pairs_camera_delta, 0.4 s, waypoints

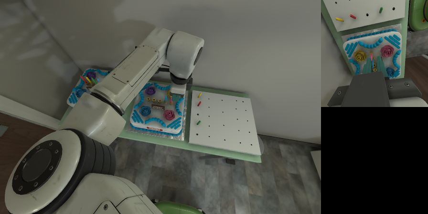R 65 -45 498, 0 44 90, -18 88 -43, 16. Base. Head 10 64. Camera 580, 0 -44 -90

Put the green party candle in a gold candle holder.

position x=+127 y=+96 z=+27 rotation rx=-0.1 ry=+0.1 rz=+0.0 | base forward=+0 left=+0 turn_left=+0.0
